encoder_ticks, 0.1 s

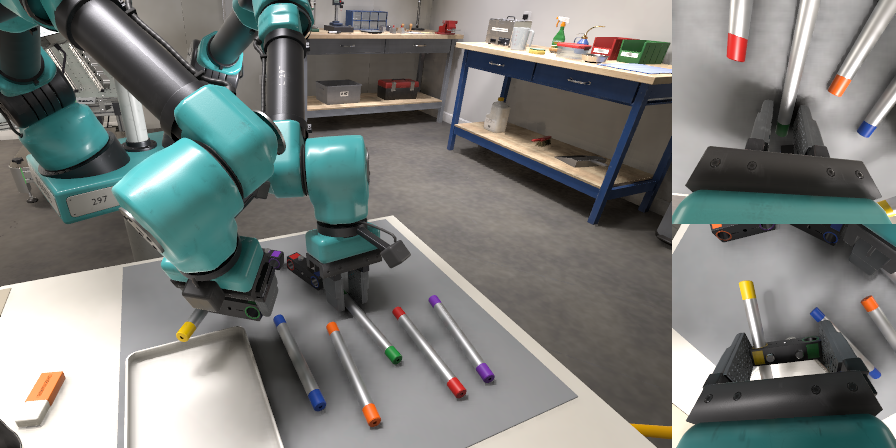R joints -5 58 67 4 70 -119, 717 -158 67, -26 37 -89, 82 57 0, 80. L joints -20 65 77 -34 38 30, 768 -7 15, 20 -5 -98, -25 -97 0, 28. Camera 1088 -352 398, -62 61 -49, 69 72 4
1993,2705,2811,2094,2843,695,80,1824,2785,2921,1666,2477,2389,28

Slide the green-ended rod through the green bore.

1993,2705,2811,2094,2843,695,70,1824,2786,2921,1665,2476,2389,0
